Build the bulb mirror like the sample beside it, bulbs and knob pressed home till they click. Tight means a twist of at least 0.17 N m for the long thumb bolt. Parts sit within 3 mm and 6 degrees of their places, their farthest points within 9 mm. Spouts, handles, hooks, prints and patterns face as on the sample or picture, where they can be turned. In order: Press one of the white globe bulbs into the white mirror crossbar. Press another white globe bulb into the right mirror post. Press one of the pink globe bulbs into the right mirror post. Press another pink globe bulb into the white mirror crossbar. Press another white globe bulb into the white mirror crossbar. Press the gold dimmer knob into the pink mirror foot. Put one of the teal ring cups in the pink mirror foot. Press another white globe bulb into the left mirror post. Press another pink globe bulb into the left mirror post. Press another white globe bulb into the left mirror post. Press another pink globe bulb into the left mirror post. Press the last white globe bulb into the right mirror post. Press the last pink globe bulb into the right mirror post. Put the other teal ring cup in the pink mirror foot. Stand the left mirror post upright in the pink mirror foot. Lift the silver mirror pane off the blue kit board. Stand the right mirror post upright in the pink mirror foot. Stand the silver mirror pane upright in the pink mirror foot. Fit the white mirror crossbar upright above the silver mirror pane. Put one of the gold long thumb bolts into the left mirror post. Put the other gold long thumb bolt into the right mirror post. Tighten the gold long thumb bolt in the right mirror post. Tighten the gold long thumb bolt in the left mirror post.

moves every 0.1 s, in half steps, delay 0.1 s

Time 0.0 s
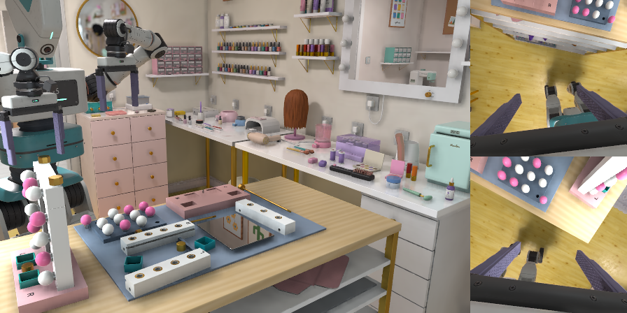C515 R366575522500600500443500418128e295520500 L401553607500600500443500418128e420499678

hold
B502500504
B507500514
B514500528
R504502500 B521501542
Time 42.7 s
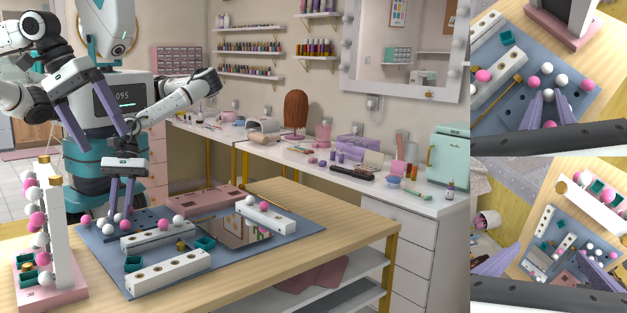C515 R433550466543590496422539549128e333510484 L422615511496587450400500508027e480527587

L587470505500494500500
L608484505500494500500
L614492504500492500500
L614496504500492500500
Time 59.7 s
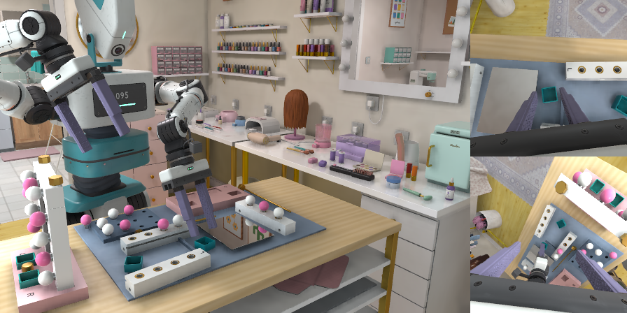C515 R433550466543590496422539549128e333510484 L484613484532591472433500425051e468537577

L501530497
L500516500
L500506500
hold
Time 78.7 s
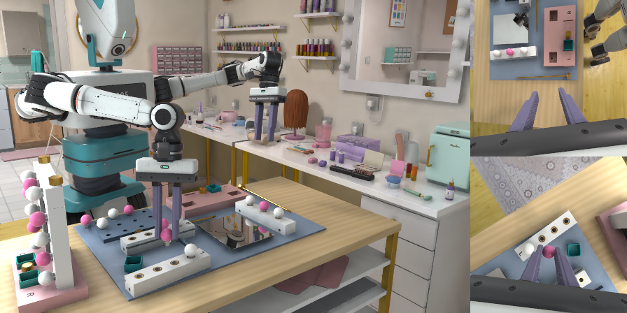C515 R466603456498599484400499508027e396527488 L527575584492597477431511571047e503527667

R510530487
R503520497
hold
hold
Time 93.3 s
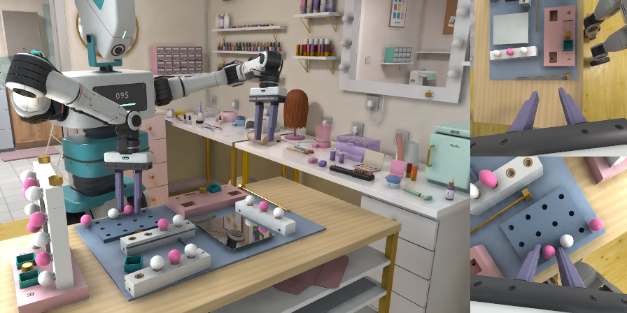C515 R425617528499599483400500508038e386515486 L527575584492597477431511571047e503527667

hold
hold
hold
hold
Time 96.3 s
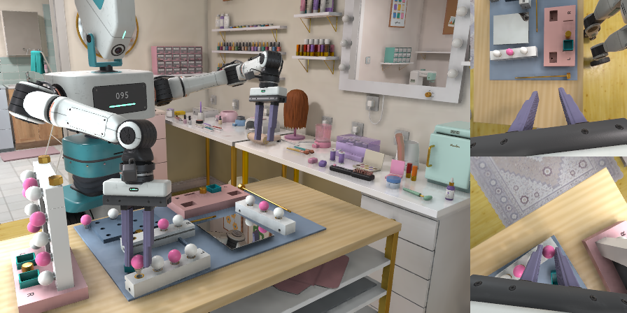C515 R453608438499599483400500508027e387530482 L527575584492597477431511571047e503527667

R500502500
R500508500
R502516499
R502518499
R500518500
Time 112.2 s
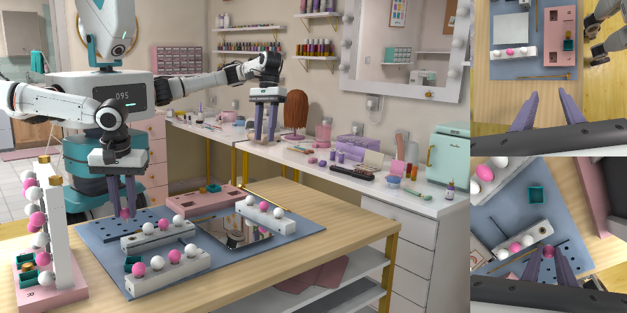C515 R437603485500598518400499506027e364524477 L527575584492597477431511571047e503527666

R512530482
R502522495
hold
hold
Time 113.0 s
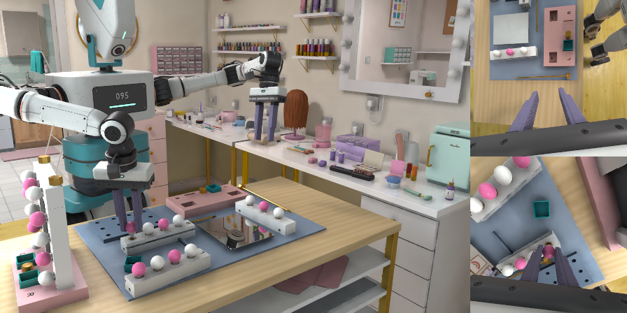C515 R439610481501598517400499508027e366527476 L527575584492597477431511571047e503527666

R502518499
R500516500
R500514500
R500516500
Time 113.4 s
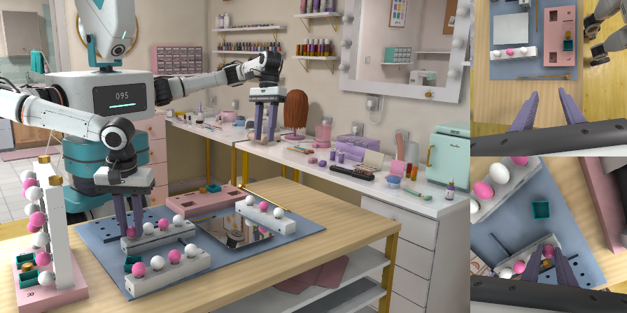C515 R439612481501599517400500508027e366528476 L527575584492597477431512572047e503527666

hold
hold
R498524501
R498532501
R498538501
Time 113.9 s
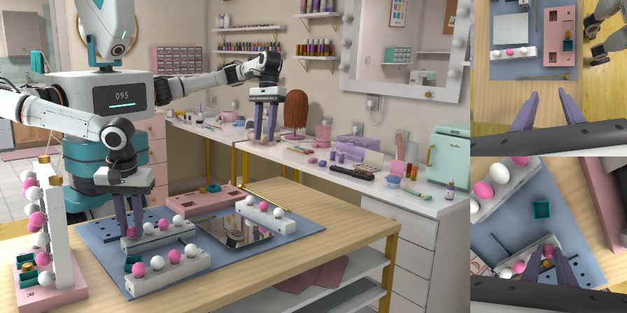C515 R439612481502599517400500508027e366528476 L527575584492597476431512571047e503527666

R497544499
hold
hold
R500522500
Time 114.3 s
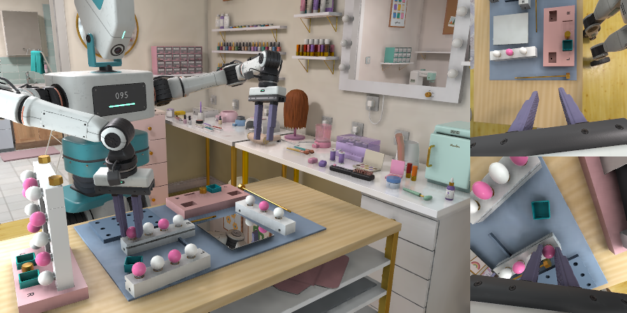C515 R439612481502598517400500508027e366528476 L526575584492597476431512571047e503527666

R500504500500500500510
R500500500500500500508
hold
R500500500
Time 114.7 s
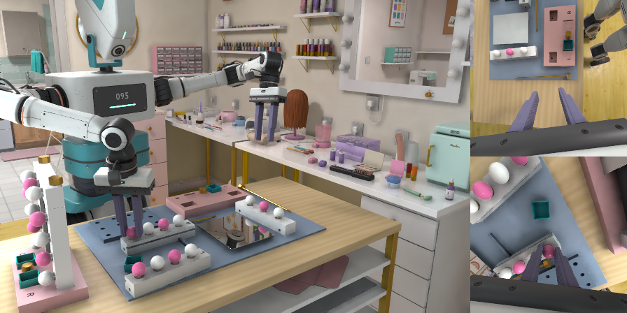C515 R439612481501598517400500508030e366528476 L527575584492597477431511571047e503527666

hold
hold
hold
hold
R501474497500502500500e499484503
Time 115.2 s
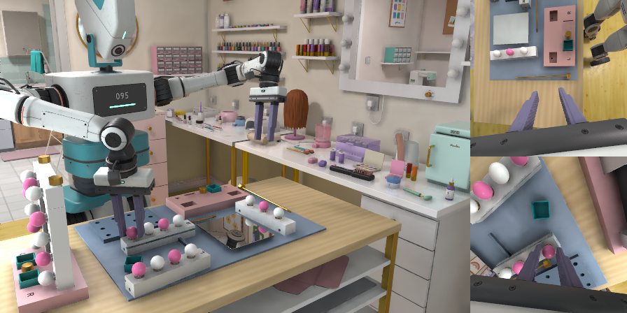C515 R439612481501598517400500508035e366528476 L527575584492597477431511572047e503527666

R502452495498508501516e498470505
R506456482493526505500
R507472471491546510500
R511482465489554511500
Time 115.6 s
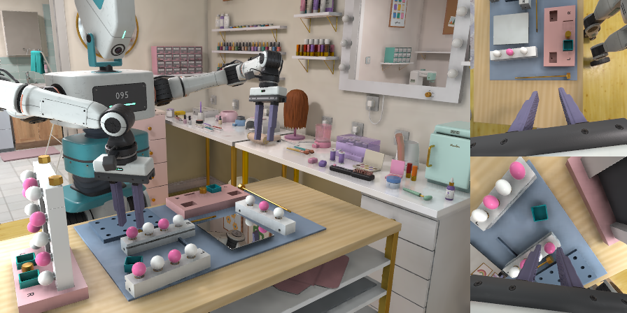C515 R440603477500599513404497528035e367522477 L527575584492597477431511571047e503527667

R511488465487556510500
R510496466487556510500
R508504466488556512500
R508514468488556512500
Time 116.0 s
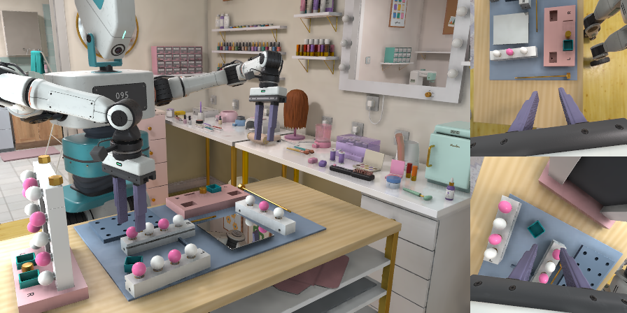C515 R442602471497600506422494562051e371520479 L527575584492597477431511571047e503527667

R507520471489556509500e536496513
R506522474489554509500e532508510
R506522474489552509500e530526505
R506524478489546509500
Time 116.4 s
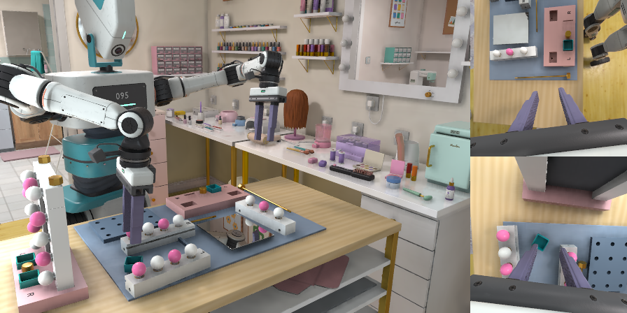C515 R444606464489599500455495589051e379521481 L527575584492597477431511571047e503527666

R505520481490538506500
R503514486492530506500
R502510488495524504500
R501508493496514502500
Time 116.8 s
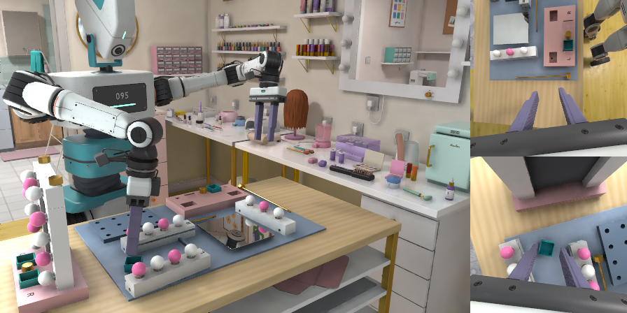C515 R444610460483599498484499599051e386526483 L527575584492597477431511571047e503527666

hold
hold
hold
R503522501
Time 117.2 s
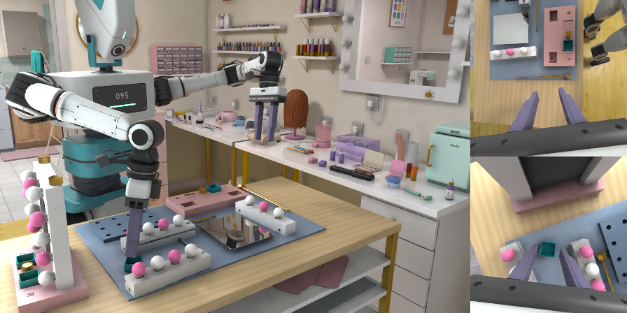C515 R444611460483598497486500599051e386526483 L527575584492597477431511572047e503527666

R503542501500502500500
R502542499
R502532499
R501518502
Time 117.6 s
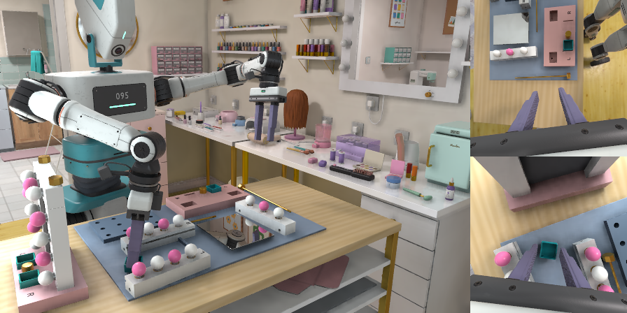C515 R445619460483598497487500599051e388530483 L527575584492597477431511572047e503527666

hold
hold
R500500500502500499482
hold
hold
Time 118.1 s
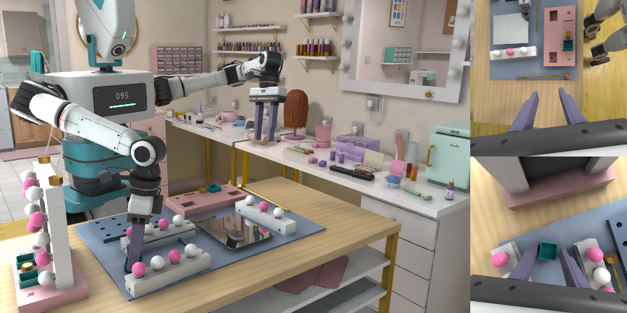C515 R445620460483599498487500599051e388531483 L527575584492597477431511571047e503527666

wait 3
R500500500500500500494
hold
hold
R500472500
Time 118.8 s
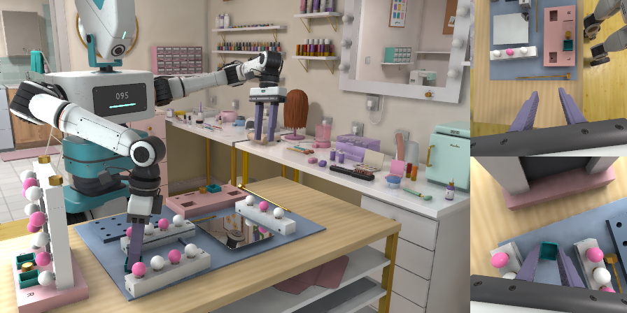C515 R445620460483599498487500599038e388531483 L527575584492597477431511571047e503527666

R500440500500498500500
R501412502500492500500
R501400513499488503500
R508416546501486502500e497446514
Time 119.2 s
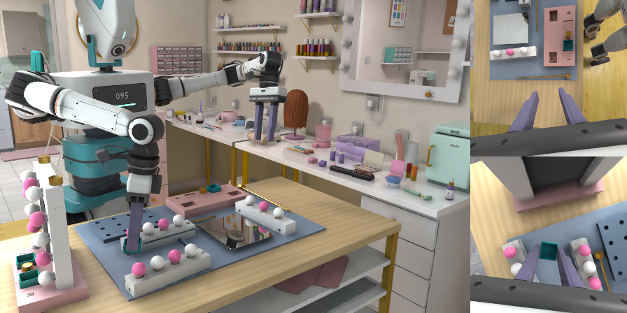C515 R445605460484599497483500599038e386525483 L527575584492597477431511572047e503527666

R517446582501486502500
R521474604501488502500
R524492611500488500500
R523500614500488500500
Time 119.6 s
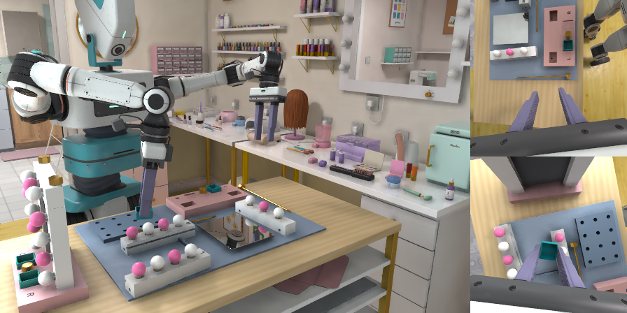C515 R449595479483598495473500596038e386515486 L527575584492597477431511572047e503527666

R523500614502488499500
R524500616502488499500
R524500616502488499500e545486540
R523500614503488501500e547486545
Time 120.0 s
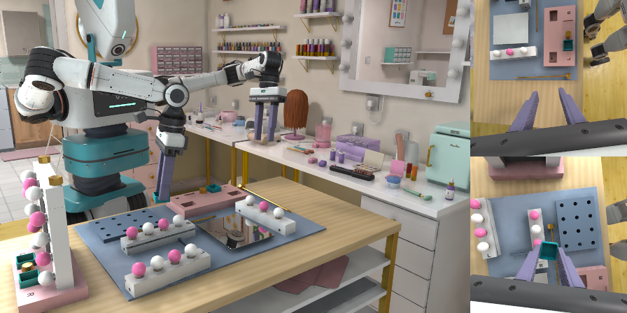C515 R455595504484598493464501593038e393512492 L527575584492597477431511572047e503527666

R523500614502488499500
R523500614500488500500
R524500616500488500500
R526502615502488499500
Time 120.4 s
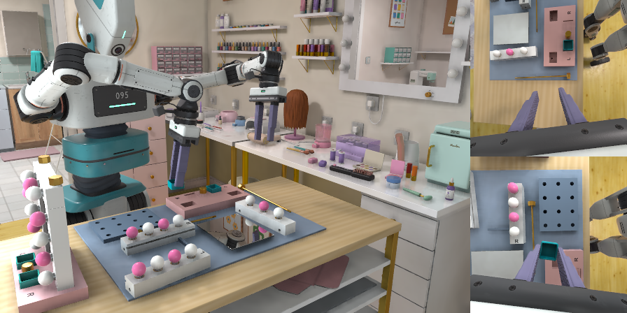C515 R461595530484598492455500589038e405510503 L527575584492597477431511572047e503527666

R524504611502488499500
R521512604502488499500
R519526592502488499500
R511550554500490500500e528524540
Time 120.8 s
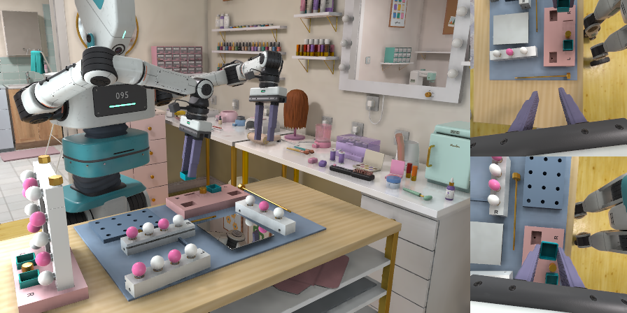C515 R467598556485598491446500584038e418513520 L527575584492597477431511572047e503527666

R505566517500492500500e515526515
R501558502502494499500
R499542498
R500524500
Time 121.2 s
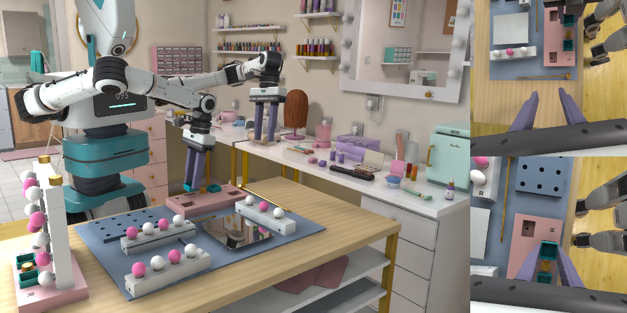C515 R468610559485598490442499582038e421519523 L527575584492597477431511572047e503527666

R500508500
hold
hold
hold
R502504499499500487500
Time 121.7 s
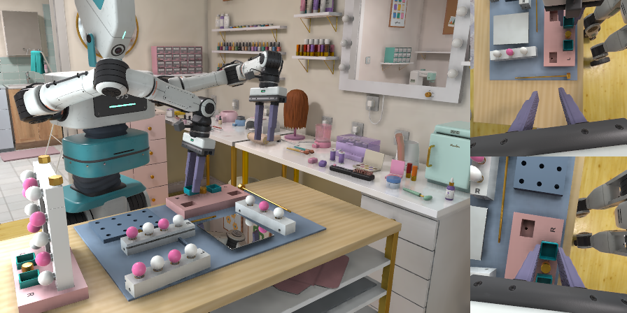C515 R468611559485598490442500582038e422519523 L527575584492597477431511572047e503527667

R504508500498500479500
R501508502498500486500
R500506500
R498504501
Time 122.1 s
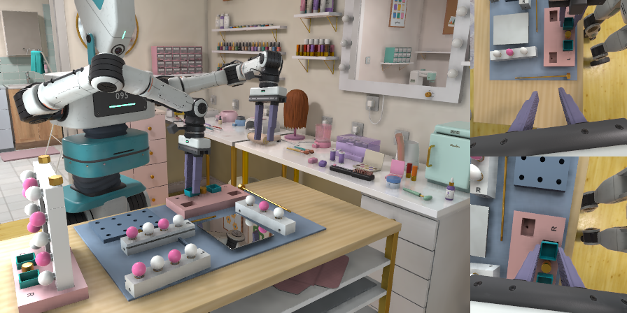C515 R468613559496599489443507582038e420516521 L527575584492597477431511571047e503527667

R494502500
R494500500501500502500
R496500502502502506500
R498502501502502510500
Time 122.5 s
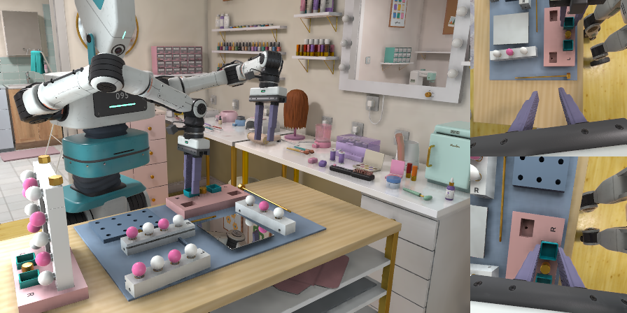C515 R468613559494599490443505582038e420517520 L527575584492597477431511571047e503527667

R498504501500500511500
R498506501500498511500
R498506501501500508500
R500506500
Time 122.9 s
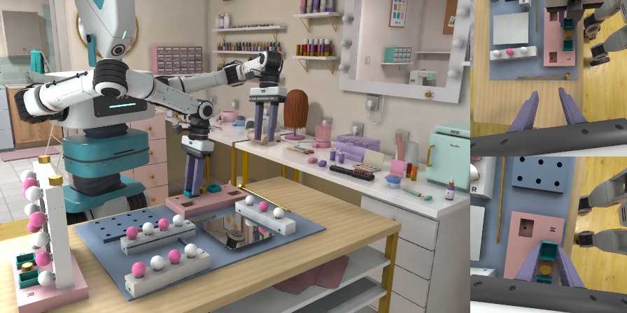C515 R468614559487599490443501582038e421519522 L527575584492597477431511571047e503527666

R500506500
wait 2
R500500500500500500510
R500500500500500500509
hold
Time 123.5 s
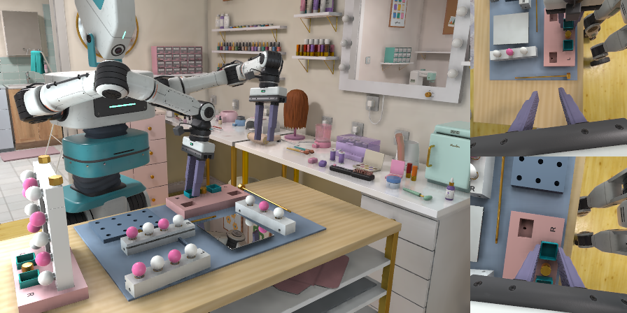C515 R468614559486599490443500582038e422521522 L527575584492597477431511572047e503527667

hold
hold
hold
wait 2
R500480500501500497500
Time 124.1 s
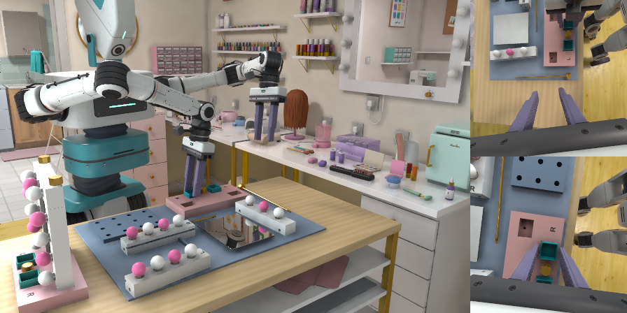C515 R468614559486599490443500582047e422521522 L527575584492597477431511572047e503527667

R502458499501500493500
R507456501504502479500
R512466502507504465500
R512474502508504462500
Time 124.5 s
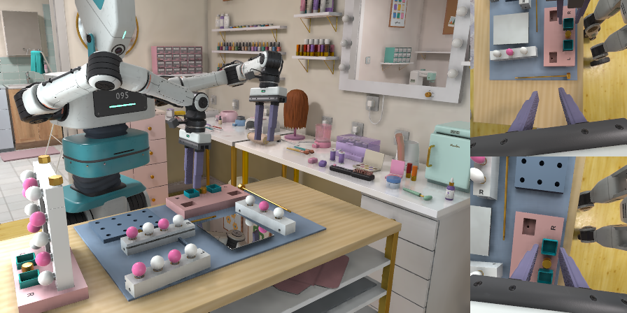C515 R469606559502600493445507583047e416512517 L527575584492597477431511572047e503527667

R510480502508504468500
R507484501506502474500
R505488502505502481500
R503492501504502490500
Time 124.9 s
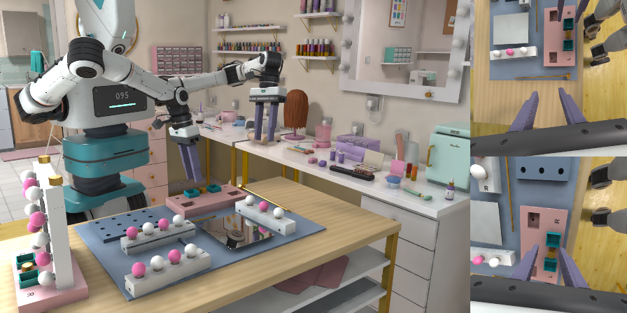C515 R471602560523597497449515585047e409505511 L527575584492597477431511572047e503527667

R502498499
hold
hold
hold
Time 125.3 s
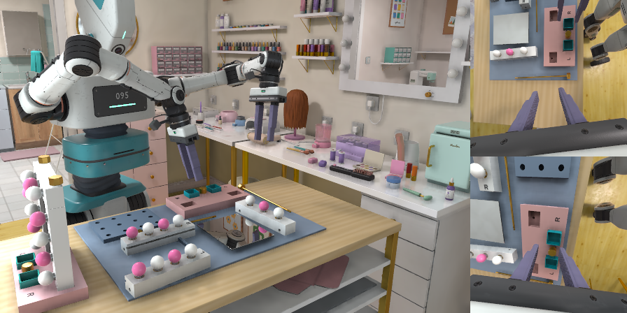C515 R471602559524597498449515585047e408505511 L527575584492597477431511571047e503527667

B500500495
B500500487
B500500478
L499500498 B500500469
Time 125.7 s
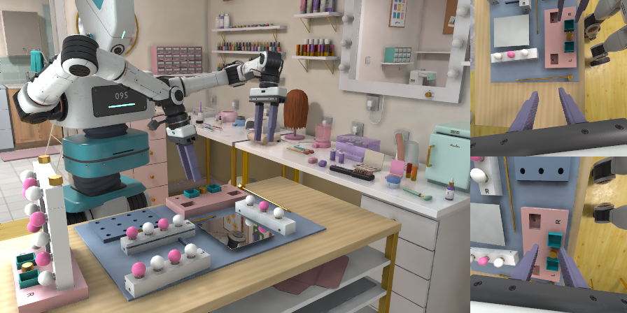C515 R470602557524597497452515586047e406505510 L526575580491597477433511573047e504527664

R499500498 B500500460
L499500498 B500500452
B500500445
L499500498 B500500438
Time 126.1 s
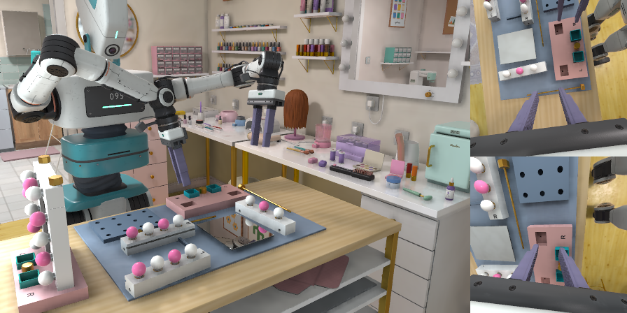C515 R463602546524597494463515592047e395505508 L521575561488597478443511582047e510527649

B500500433
L499500498 B500500429
B500500425
L500500500499502498500 B500500423
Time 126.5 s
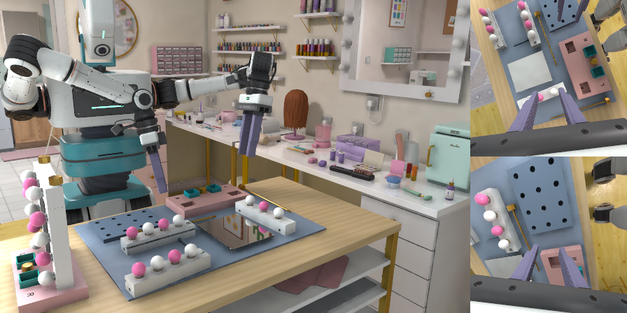C515 R446602528522597489487514598047e368505508 L506576528483597482465511593047e517527613

R497500499 B500500422
B500500421
B500500422
B500500424
